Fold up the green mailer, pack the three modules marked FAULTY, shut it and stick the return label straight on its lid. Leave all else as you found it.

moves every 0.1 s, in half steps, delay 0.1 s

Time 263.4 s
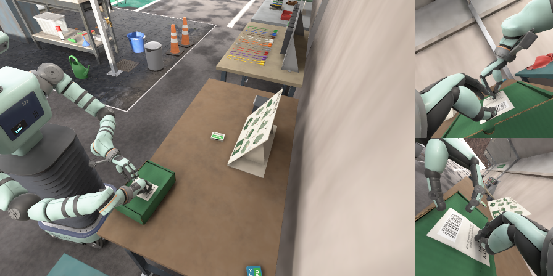C546 R448700367521595524561468572000t511539599i519538604m503541604e355676336 L431695378543572446423561520029t513482605i518440605m503440605e373691476

Ri502503501 L500498500
hold
hold
R498494502 L488496508
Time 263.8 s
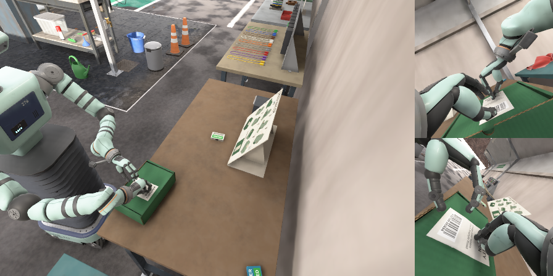C546 R448700367521595524561468572000t511537600i521539605m503541605e355676336 L431695377543572446423561520029t513482605i518440605m503440605e373691476

R493482503 L479496514
R477482514500504500500t501504498i500498499m500498499 L476494518
R460490525500506500500t503517493i496489495m501493496 L472494519
R465502522500504500500t505527485i497483492m501489493 L470492518
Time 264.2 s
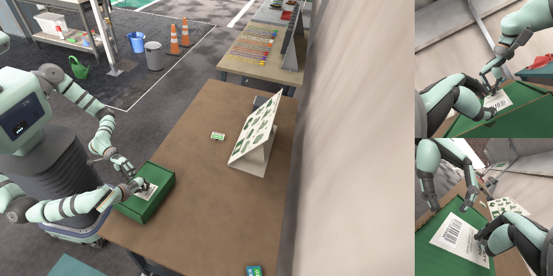C546 R445698369521595523563469571000t511536600i520538604m503542606e353677334 L427694380543572446423561520029t513482605i518440605m503440605e371693478

R484510511t504520490i500488494m501492495 L472494517
R495512503t504512494i502493496m500493496 L476498518e493506515
R500512502t503504498i505501500m498496498 L478500518e493506517
R498506502t503496501i506506503m501498500 L478504518e489508516
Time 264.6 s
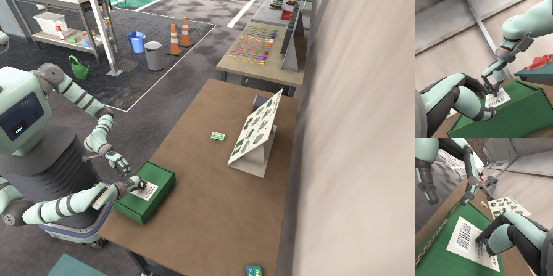C546 R442700371521595523564469570000t507539599i515535603m502543606e349681333 L421694384544572446423561520029t513482605i518440605m503440605e368696482

R498504502t503496501i506506503m501499500 L478510516e487510516
R498492502 L483516513e489510514
R493480505t501503499i500498499m501497498 L489522512
R473480515t502516493i496487495m501493496 L494522509
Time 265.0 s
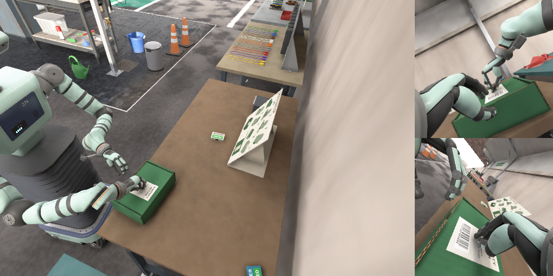C546 R442699371521595523564469571000t510536600i522541605m503542606e349681333 L418697387543572446423561520029t513482605i518440605m503440605e365698486

R452490525t503526484i496481490m501489493 L495524507
R459504520t502519489i499485493m501491495 L495526505
R480514508t503512494i502493497m500493497 L499526506
R495516503t502503499i504503501m500494498 L501526504
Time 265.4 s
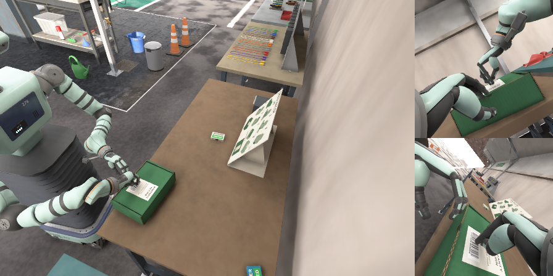C546 R434698375521595523564469571000t508541598i516530601m504544606e345684330 L417703388544572446423561520029t513482605i518440605m503440605e362700488

R500512502t501495502i504510505m500497499 L503526505
R500506502t501494502 L501522504e499500504
R498504502 L499518504e501500504
R498488502t501497501i502505502 L500510502
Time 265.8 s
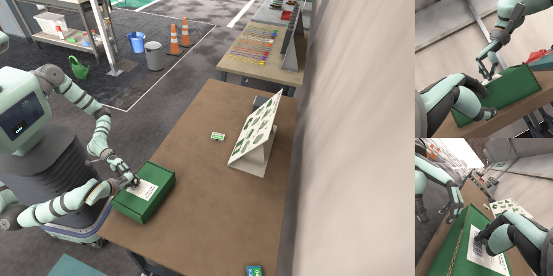C546 R434700375521595523564469571000t509537599i519537604m503544606e344685331 L417709389544572446423561520029t513482605i518440605m503440605e361701489

R498468500
R500450500m500498499
R500448500t501505499i499497499m501496498
R500466502t502517493i497488495m501492496
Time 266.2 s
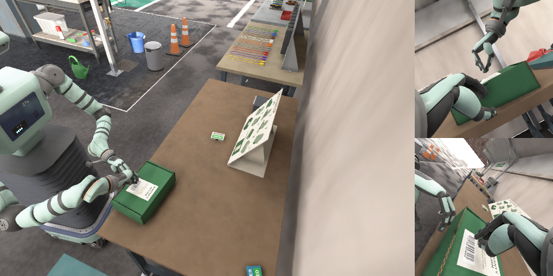C546 R434693374521595523564469571000t509536600i520541605m503542606e345683329 L418710389543572446423561520029t513482605i518440605m503440605e361701489

Rt502520490i497485492m501491494
R500496500t501512495i499491496m501493496
Rt502503499i504500500m501496498
R498496502t501496501i504505502m500498499
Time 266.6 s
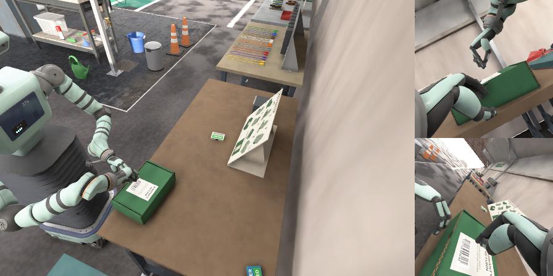C546 R435690374521595523564469571000t507539600i515535603m504543606e347681328 L418710389543572446423561520029t513482605i518440605m503440605e361701489

hold
L498496502
Ri501504502 L497496504
L497496504
hold
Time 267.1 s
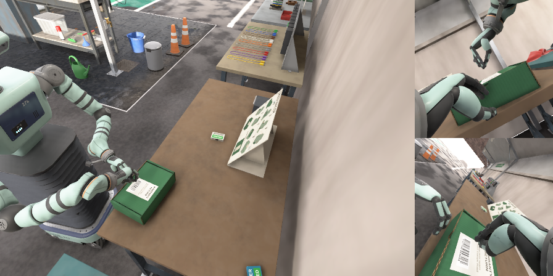C546 R435690374521595523564469571000t508536600i518537604m503543606e347681328 L417710389543572446423561520029t513482605i518440605m503440605e361701489

hold
R492466488500504500500 L509498494
R483438474498510502500t500493502i500506502m500505501e498478477 L521498486
R469442451498512502500t499481503i500519503m500518502 L524496482
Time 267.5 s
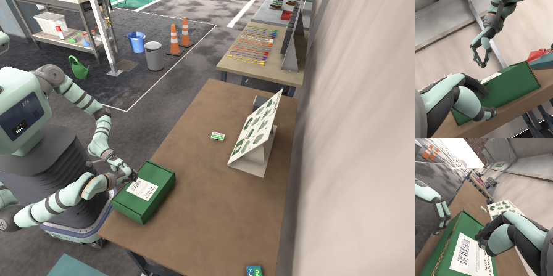C546 R434688373521595523565469570000t509536600i519540605m503542606e347680327 L418710389543572446423561520029t513482605i518440605m503440605e361701489

R459456431498512502500t499474502i501528502m500526501 L523496486
R455462422499514504500t501479501i500522499m501520499 L525496487
R455466420499514504500i499515498 L527496485
R455470420497512504500t502495500m500504498 L529496486m500498501
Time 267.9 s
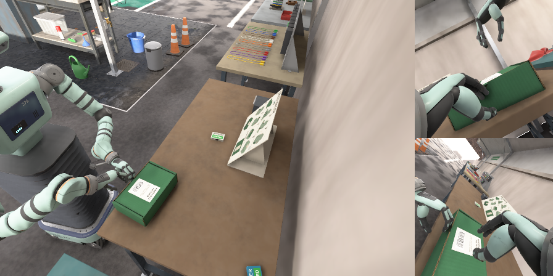C546 R426677359522596519572471563038t508513603i520563609m503565607e340675316 L424710385543572446423561520028t513482605i518440605m503441605e364699484

R456470424497512504500t502499500i499503498e455482458 L527498487
R462472435498510502500t502500501e464486468 L522498490
R471478451500508502500 L511496496
R485488474500504502500 L481488515m500498500e499500516
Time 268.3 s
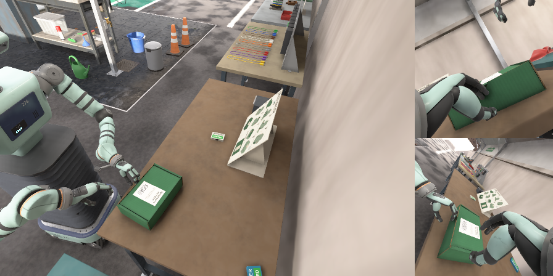C546 R417671342522596516578473557047t511509603i518568606m503569605e329671307 L430710382543572446423561520029t513482605i518440605m503440605e367696480

L451478533e484510538
R497496504 L443462548e480512549
Rt501501500 L452446556m500501500e487506553
L470434557e500496551
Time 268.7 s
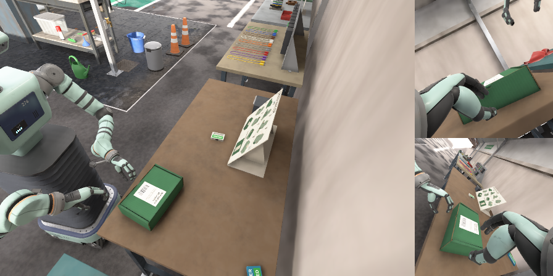C546 R415670339521597515579474555047t511509604i518569605m503569605e327670305 L423706388544572446423561520030t513482605i518440605m503439605e365698487

L484428558e509486547
L491424557e514480544
L491426555e514478540
L491438547e514480533
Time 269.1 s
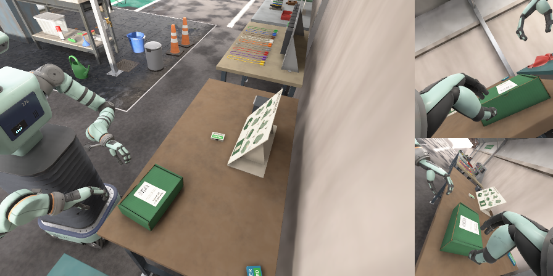C546 R415670339521597515579474555047t512510604i518569605m503569605e327670305 L418691400543572446423561520029t513482605i518440605m503440605e366696498

L493452535e509482524
L496472520
hold
hold
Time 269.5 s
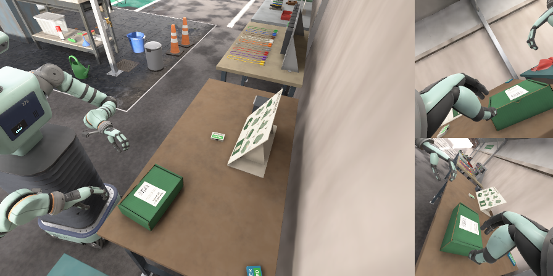C546 R415670339521597515579474555047t512510604i518569605m503569605e327670305 L417681407543572446423561520029t513482605i518440605m503440605e368692504

L500496502
hold
hold
L498498502
